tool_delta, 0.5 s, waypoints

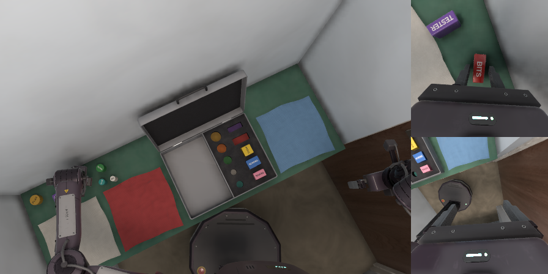R 502 976 43, 0 100 0, 97 0 24, 110. L -492 1282 50, -26 97 1, 4 0 100, 43. Base. Camera 2110, 0 98 18, 100 0 0

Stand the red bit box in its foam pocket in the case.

R500500500499500501500 L500500500500500500491 B500500500
